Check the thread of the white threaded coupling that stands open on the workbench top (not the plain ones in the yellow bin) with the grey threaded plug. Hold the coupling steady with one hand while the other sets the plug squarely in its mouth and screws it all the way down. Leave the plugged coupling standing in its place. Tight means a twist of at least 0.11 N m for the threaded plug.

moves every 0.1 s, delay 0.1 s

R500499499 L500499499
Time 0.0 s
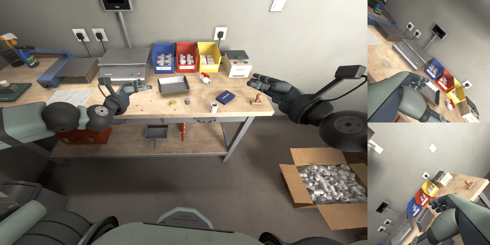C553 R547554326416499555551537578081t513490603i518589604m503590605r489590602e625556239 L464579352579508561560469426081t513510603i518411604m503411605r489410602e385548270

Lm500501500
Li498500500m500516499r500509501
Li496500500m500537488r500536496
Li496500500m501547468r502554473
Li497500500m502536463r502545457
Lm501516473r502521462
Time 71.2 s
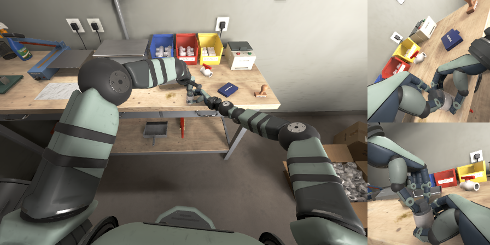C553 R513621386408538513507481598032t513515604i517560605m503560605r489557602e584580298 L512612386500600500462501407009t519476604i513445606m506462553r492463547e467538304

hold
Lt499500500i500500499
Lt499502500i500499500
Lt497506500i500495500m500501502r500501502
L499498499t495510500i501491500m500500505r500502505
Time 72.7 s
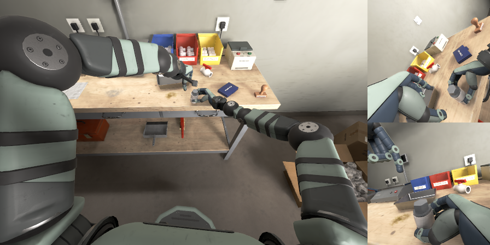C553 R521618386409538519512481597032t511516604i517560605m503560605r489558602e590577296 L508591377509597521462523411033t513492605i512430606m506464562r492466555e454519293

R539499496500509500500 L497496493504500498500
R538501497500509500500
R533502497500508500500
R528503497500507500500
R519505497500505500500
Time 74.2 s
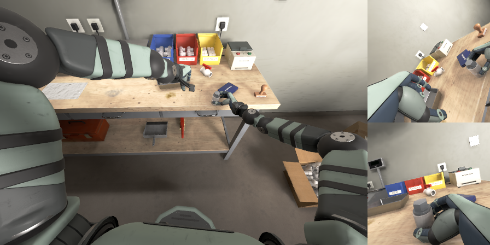C553 R543621387415537537531480593035t512514605i518562606m503561605r489558602e601576290 L503590376512595528464531412033t513492605i512430606m506464562r492466555e448517292

Rt499500500m500501500r500502500
Rt499499500i500501500m500501500r500502500
R500498499t499496500i500504500m500504500r500504500
Rt499493500i500508500m500507500r500510500
Rt500492500i500510500m500510500r500513500
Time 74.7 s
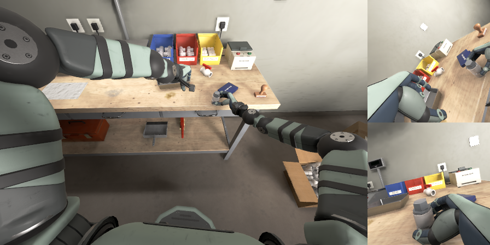C553 R544621387415537537531480593041t512511605i518565606m503564605r489562602e601577290 L503590376512595528464531412033t513492605i512430606m506464562r492466555e448517292

R500498498t501492500i500510500m500511500r500513500
R505496496t501493500i500508500m500509500r501510500
R512493493
R519487490
R524482488499500500500r500501500
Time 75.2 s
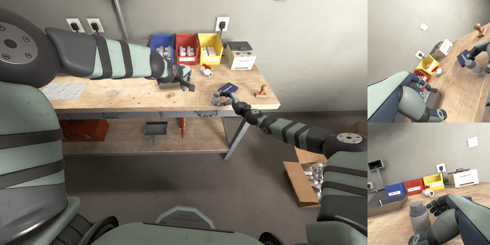C553 R551619383415537538533480592064t512501605i518578606m503577605r490578602e605575285 L507589374512595528463531412033t513492605i512430606m506464562r492466555e451517291

R525479488e518489482
R524478488
R521477489
R517476491500500500500
R511481493
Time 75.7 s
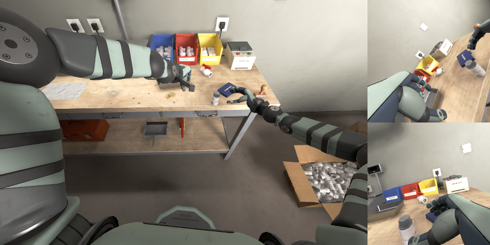C553 R560609380415538537532481593065t512500605i518578606m503577605r490578602e612569279 L503590376512595528464531412033t513492605i512430606m506464562r492466555e448517292

R507486496
R503492498
hold
hold
hold
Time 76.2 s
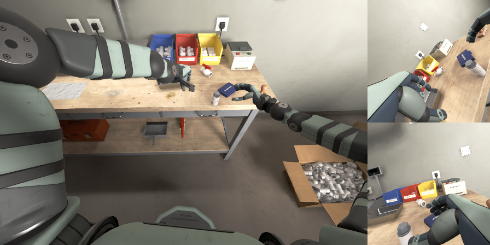C553 R562604379415538537532481593065t512500605i518578606m503577605r490578602e614566275 L503590376512595528464531412033t513492605i512430606m506464562r492466555e448517292

hold
hold
hold
hold
hold
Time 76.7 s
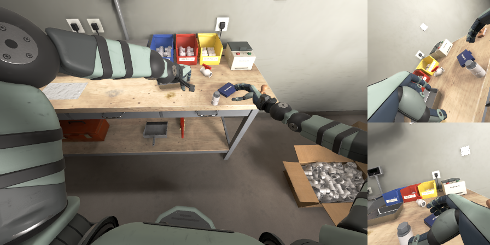C553 R562604379415538537532481593065t512500605i518578606m503577605r490578602e614566275 L503590376512595528464531412033t513492605i512430606m506464562r492466555e448517292

hold
hold
hold
hold
hold
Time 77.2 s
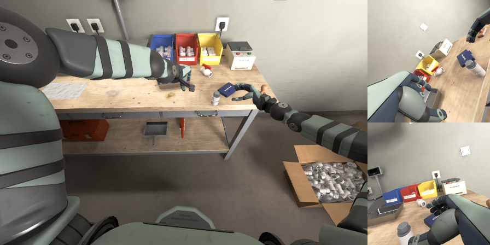C553 R562604379415538537532481593065t512500605i518578606m503577605r490578602e614566275 L503590376512595528464531412033t513492605i512430606m506464562r492466555e448517292

done
